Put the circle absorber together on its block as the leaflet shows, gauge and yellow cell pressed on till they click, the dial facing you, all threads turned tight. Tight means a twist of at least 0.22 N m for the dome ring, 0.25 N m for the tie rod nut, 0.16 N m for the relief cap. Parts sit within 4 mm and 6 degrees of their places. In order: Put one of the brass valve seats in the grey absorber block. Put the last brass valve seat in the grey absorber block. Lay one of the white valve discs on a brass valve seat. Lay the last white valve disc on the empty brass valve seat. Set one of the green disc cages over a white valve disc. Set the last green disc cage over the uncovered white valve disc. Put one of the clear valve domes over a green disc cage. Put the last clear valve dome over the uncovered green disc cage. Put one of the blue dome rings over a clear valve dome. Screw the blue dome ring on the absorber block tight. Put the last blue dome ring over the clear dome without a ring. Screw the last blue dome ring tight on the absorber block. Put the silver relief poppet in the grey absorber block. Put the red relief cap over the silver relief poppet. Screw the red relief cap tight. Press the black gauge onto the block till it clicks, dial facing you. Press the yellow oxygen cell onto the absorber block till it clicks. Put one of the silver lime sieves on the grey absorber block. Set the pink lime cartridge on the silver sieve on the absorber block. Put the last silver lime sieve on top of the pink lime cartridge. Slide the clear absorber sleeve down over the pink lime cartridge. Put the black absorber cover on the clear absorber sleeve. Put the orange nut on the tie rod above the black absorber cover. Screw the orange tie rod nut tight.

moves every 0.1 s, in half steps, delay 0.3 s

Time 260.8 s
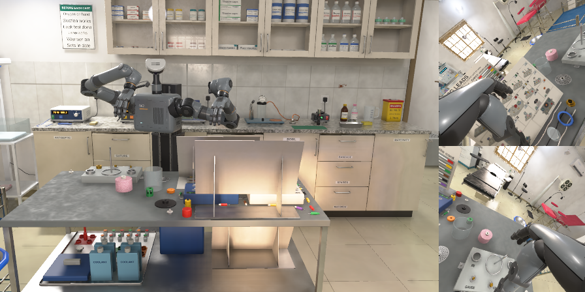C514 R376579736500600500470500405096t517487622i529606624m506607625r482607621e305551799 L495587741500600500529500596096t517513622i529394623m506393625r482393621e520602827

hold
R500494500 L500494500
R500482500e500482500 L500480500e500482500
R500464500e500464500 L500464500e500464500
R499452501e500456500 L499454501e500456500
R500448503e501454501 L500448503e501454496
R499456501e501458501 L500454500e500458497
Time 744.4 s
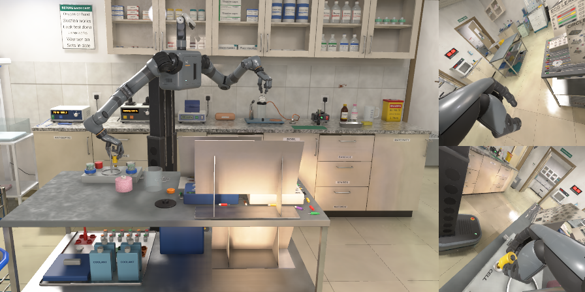C514 R355640739500600502597500523019t516527623i525563625m506562625r486543556e357557804 L575558867501600501427500569012t517473623i525434625m506456575r487460567e510551948

hold
hold
R499498501
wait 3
R500508500
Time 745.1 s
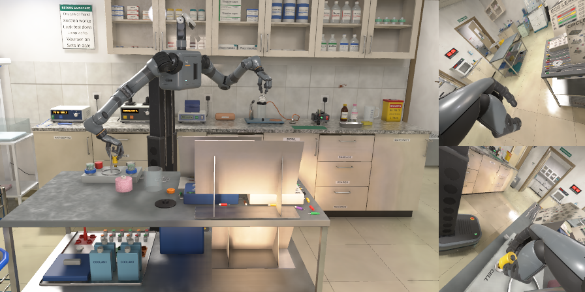C514 R355640739500600502598500522019t516527623i525563625m506562625r486543556e357557805 L575558867501600501427500569012t517473623i525434625m506456575r487460567e510551948

R500518500
R500520497
R500516497
R500508500
R499504501
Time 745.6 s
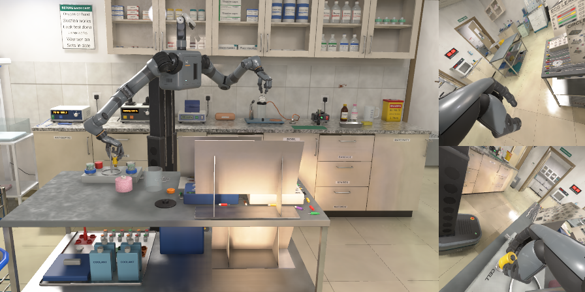C514 R355643739500600502598500522019t516527623i525563625m506562625r486543556e358558803 L575558867501600501427500569012t517473623i525434625m506456575r487460567e510551948

hold
hold
R497508500t504523493i499485494m500490495
R499514499t506535486i498479491m500484492r500500501
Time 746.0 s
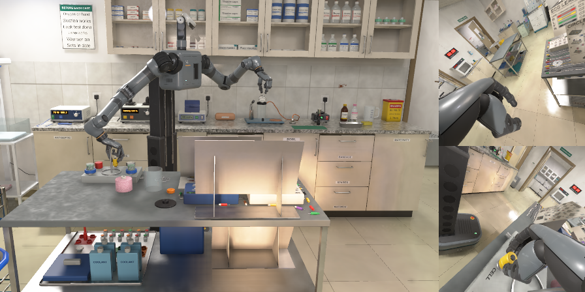C514 R355644739500600502597500522019t516527623i525563625m506562625r486543556e358559803 L576558867501600501427500569012t517473623i525434625m506456575r487460567e510551948

R499518499500500500500t506537484i498478491m500483492
R499518501t506538484
R499520501i498478491
R499522501r500500499
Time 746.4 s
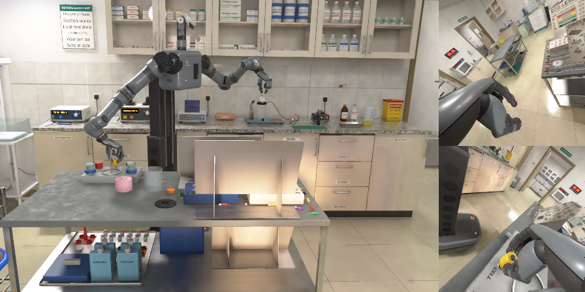C514 R355645739500600502597500522018t517527623i525562625m506561624r486543557e359559802 L576558867501600501427500569012t517473623i525434625m506456575r487460567e510551948

R499522499
R497524500
Rt505538483i498480492m500483491
hold
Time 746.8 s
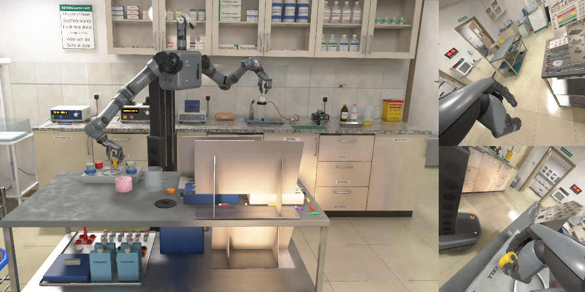C514 R355647739500600502597500522018t516528623i525562625m506561624r486543557e359560801 L576558868501600501427500569012t517473623i525434625m506456575r487460567e510551948

hold
hold
R499516501
R500508500
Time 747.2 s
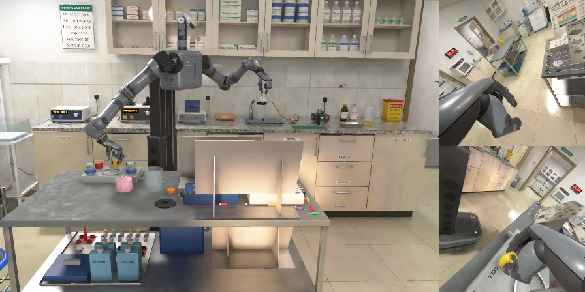C514 R355647739500600501597500522018t516528623i525563625m506562624r486543556e359560801 L576558868501600501427500569012t517473623i525434625m506456575r487460567e510551948

R500502500
R500498500
R500496500
hold
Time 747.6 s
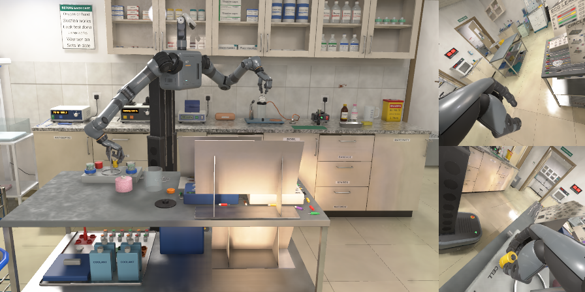C514 R355647739500600502597500522018t516528623i525563625m506562624r486543556e359560802 L576558867501600501427500569012t517473623i525434625m506456575r487460567e510551948

hold
Rt502520494i499489497m500490497
Rt501500500i500499500m500499500
Rt500499500i500501500m500501500
Rt500499499i500501499m500501499
Rt500499499i500502499m500502499
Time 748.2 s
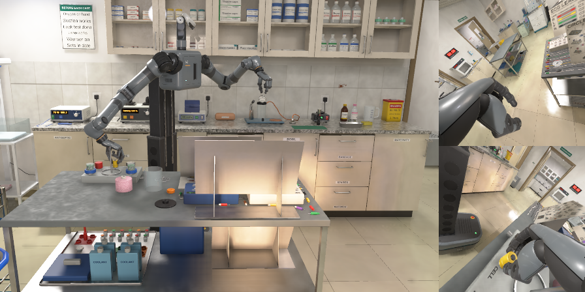C514 R355646739500600502598499522019t516528623i525563625m506562625r486543556e359559802 L575557867501600501427500569012t517473623i525434625m506456575r487460567e510551948

Rt500498500i500502500m500502500
Rt500493500i501509500m500509500r500498504
Rt500495500i501507500m500507500r500497506
Rt500497500r500498507
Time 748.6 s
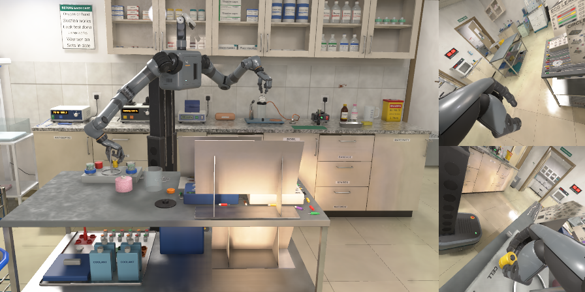C514 R355646739500600502597500522024t516525623i525566625m506565624r486543556e359559802 L575558867501600501427500569012t517473623i525434625m506456575r487460567e510551948

Ri500501500r500499506
R500490500r500500504
R500470500r500500503
R507460502
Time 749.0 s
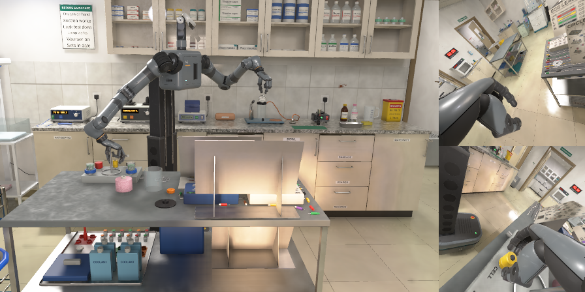C514 R355646739500600502597500522036t516520623i526573625m506572624r487540564e359559802 L575558867501600501427500569012t517473623i525434625m506456575r487460567e510551948

R524460505500498500500m500501500
R551462504499496499500t501501500
R578464505499494499500
R595464506
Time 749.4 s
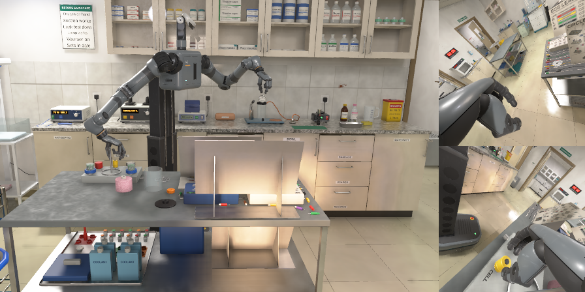C514 R357638739500600502597500523036t516520623i526573625m506572624r487540566e357557806 L575558867501600501427500569012t517473623i525434625m506456575r487460567e510551948

R598462506501496499500
R600464506501494499500
R600464506
R600464506500496500500
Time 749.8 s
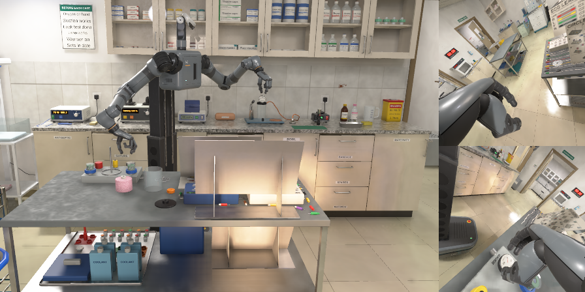C514 R376630740500600501596500526036t517521623i526573625m506573624r487540566e358557813 L575558867501600501427500569012t517473623i525434625m506456575r487460567e510551948

R600464506
R599464504500496497500
R599464504500496497500
R598466506500496500500
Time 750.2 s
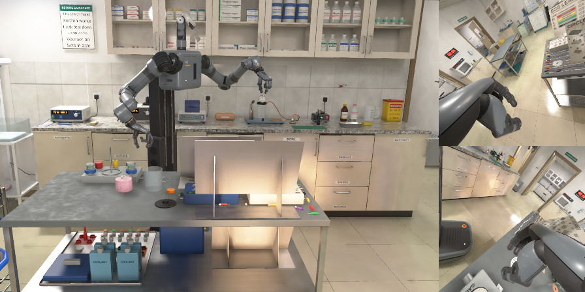C514 R399622741499600501596501529036t517521623i526573625m506573624r487540566e359559814 L575558867501600501427500569012t517473623i525434625m506456575r487460567e510551948

R600466506500496500500
R600464506499496499500
R598464506499496499500
R599464507500496500500
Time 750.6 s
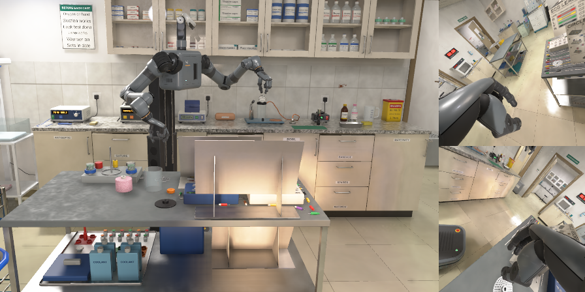C514 R421614742499600501595500532036t517521623i526573625m506573624r487540566e362562810 L575558867501600501427500569012t517473623i525434625m506456575r487460567e510551948

R600464506500496500500
R599464504500496500500e540530447
R600466506500496497500
R600464506500496497500
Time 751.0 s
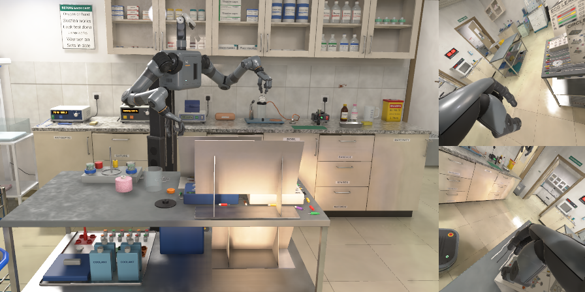C514 R443606744499600500594501535036t517521623i526573625m506573624r487540566e367567799 L575558867501600501427500569012t517473623i525434625m506456575r487460567e510551948

R598464506500496500500
R599464507500496500500
R600464506499496499500
R599464504499496499500
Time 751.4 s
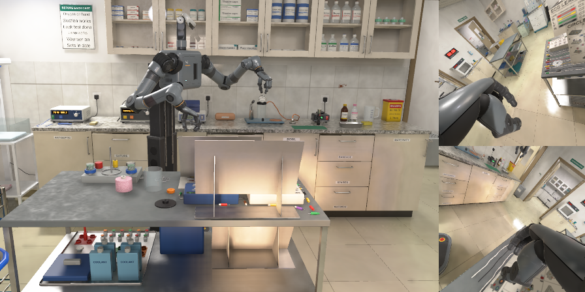C514 R465599745499600501592501538036t517521623i526573625m506573624r487540566e378573786 L575558867501600501427500569012t517473623i525434625m506456575r487460567e510551948

R598464506499496499500e581510446
R586468505499496499500
R566474505
R542484503
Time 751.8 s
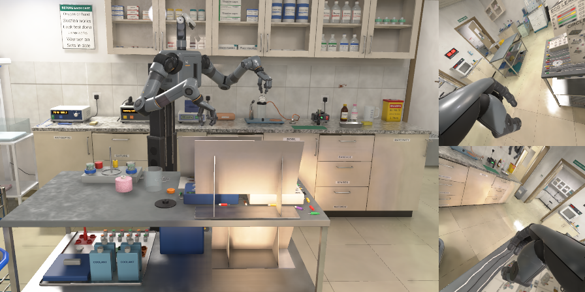C514 R487591746499600500591501541036t517521623i526573625m506573624r487540566e395575772 L575558867501600501427500569012t517473623i525434625m506456575r487460567e510551948

R516492502
hold
R497500500
hold
